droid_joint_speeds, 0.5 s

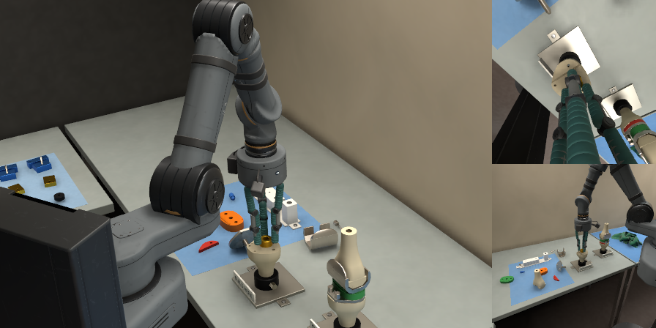R joints 22 -25 27 130 -8 27 -69, 488 -43 133, -1 -1 -100, 92 -40 -1, 26. Torso joints 835. Base. Camera -777 -787 1081, 75 46 -47, 50 -86 -5

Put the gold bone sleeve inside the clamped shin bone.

[0.00, 0.00, 0.06, -0.01, 0.01, -0.06, 0.01, 0.88, 0.000, 0.000, 0.000, 0.000]
